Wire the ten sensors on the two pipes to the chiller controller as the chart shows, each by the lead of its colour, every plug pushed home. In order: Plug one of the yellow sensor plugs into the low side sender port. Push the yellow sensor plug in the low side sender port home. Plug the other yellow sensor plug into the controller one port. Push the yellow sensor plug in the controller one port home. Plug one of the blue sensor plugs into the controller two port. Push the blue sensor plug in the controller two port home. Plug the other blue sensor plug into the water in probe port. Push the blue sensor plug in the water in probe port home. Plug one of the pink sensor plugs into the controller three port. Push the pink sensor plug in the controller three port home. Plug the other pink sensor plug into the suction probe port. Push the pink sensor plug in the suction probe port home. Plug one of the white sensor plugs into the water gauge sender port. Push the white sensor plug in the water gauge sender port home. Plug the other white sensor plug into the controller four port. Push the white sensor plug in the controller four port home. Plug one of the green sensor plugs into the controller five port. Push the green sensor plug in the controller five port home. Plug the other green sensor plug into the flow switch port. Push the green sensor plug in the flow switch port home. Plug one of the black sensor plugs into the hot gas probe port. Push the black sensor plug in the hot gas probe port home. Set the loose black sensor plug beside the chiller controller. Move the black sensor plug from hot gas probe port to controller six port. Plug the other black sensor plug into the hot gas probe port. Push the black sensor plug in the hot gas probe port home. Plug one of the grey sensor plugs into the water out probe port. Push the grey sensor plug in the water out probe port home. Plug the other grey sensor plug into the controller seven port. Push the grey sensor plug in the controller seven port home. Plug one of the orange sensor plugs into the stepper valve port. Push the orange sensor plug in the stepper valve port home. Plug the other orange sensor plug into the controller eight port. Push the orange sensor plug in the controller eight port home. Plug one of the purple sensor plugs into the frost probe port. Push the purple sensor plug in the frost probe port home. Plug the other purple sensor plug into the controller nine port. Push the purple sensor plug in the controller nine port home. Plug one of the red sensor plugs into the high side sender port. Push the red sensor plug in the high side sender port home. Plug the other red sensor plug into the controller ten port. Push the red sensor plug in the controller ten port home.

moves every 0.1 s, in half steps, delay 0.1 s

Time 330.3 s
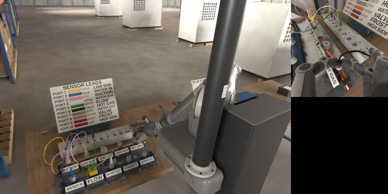C527 R486705508418557507509500600007t500483655i530595676m500513658r470595676e604588496

R502500500
R502498500
hold
R500498500
hold
hold
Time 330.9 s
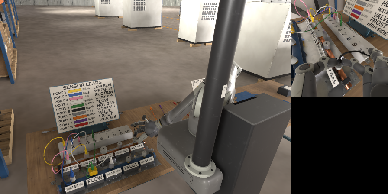C527 R487704508418557507509500600007t500483656i530594676m500513659r470594676e604587496

hold
hold
R502496500
hold
R500496498
hold
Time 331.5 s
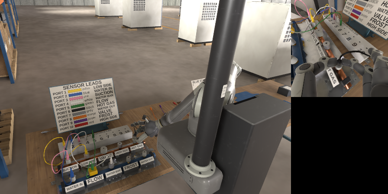C527 R487704508418557507509500600007t500483656i530594676m500513659r470594676e604587496

hold
hold
R500494500
hold
Rt500515492m500474483
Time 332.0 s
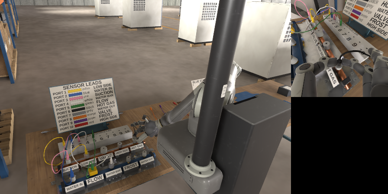C527 R487704508418557507509500600007t500483656i530594676m500514659r470594676e604587496

R502496498
hold
hold
R500498500
R500502500
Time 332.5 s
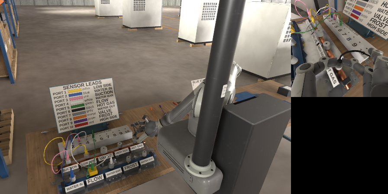C527 R487704508418557507509500600007t500484656i530594676m500514660r470594676e604587496

R502506498
R502510498
R502512500
R502514500
hold
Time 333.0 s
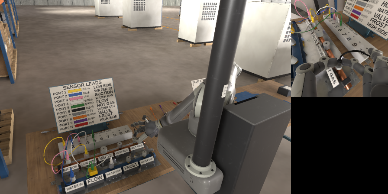C527 R487705508418557507509500600007t500484656i530594676m500514659r470594676e604588496

hold
Rt500513494i500503499m500477486r500503499
Rt500504498i500512494m500489494r500512494
Rt500494501i500522488m500504499r500522488
Rt500491503i500521487m500509501r500521487
Rt500490502i500516489m500511501r500516489
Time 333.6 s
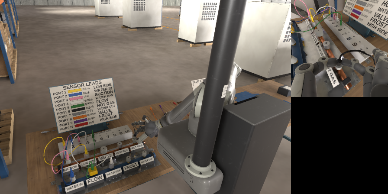C527 R487705508418557507509500600011t500481656i530610668m500515659r470610668e604588496

Ri500512491r500512491
Rt500497500m500503500
hold
R502498500t500501500m500499500
R506494499
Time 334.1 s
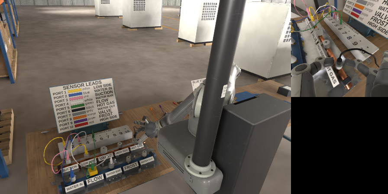C527 R487706508418557507509500600027t500474658i530624657m500524660r470624657e604589496

R513482496
R523468494498500498500
R532456486491500495500
R541446477483500495500
R546444472478498492500
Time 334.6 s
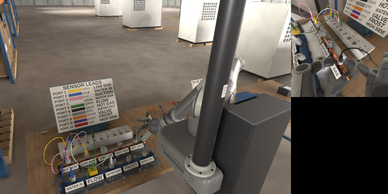C527 R493698506419559505509505599026t500474658i530625657m500524660r470625657e605579495

R550450469476494488500
R548462482477490484500
R543476505484484480500
R538486530492478479500
R533492551500474478500
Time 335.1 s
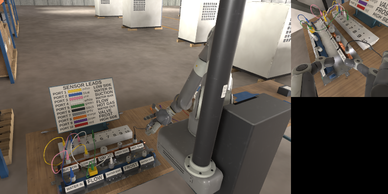C527 R507687502429570488503521598026t500474658i530625657m500523660r470625657e586548493

R529494562504472475500
R528494566508472474500
R528494566510472474500
R530494566510472474500
R530496568512472474500
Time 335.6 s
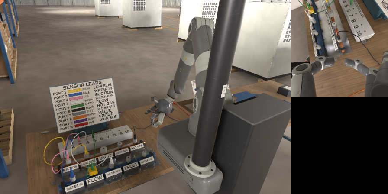C527 R517685521454586476481516597026t500474658i530625657m500524660r470625657e559539492

R528498568514472475500
R526500567514474475500
R528500566516474475500
R528500566518472477500
R526502567519474479500
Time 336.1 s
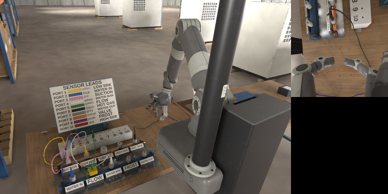C527 R525685537477595480462511592026t500474658i530625657m500524660r470625657e547541491

R526504569519474479500
R526506569521474478500
R524508569521474478500
R522512567523474480500
R520516570523474482500
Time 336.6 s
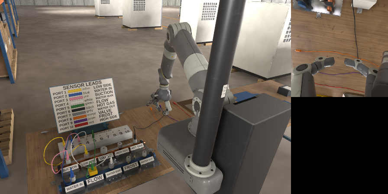C527 R532687557500600494442505581026t500474658i530625657m500524660r470625657e538546492

R520518570526476483500
R516520570526476483500
R516522570526476483500
R514526571528474485500
R516528570530476487500
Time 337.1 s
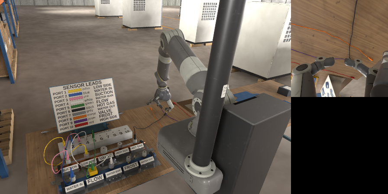C527 R538692576513597518425498566026t500474658i530625657m500524660r470625657e531554494

R514530571531476489500
R512532571531476491500
R512534569529476491500
R512534571529476493500
R511532567528480495500
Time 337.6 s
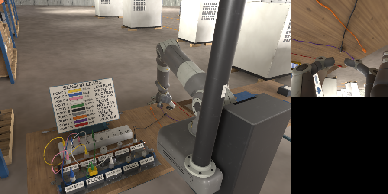C527 R542701599515586548411490544026t500474658i530625657m500524660r470625657e528569498

R512530559524484496500
R508524547518488499500
R503516532512492500500
R503508518
hold
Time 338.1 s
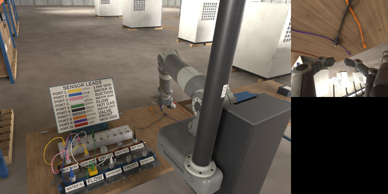C527 R544706610511579560407487534026t500474658i530625657m500524660r470625657e530580500

hold
R500500500
hold
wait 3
R500504502500504500500
R503508504500510500500
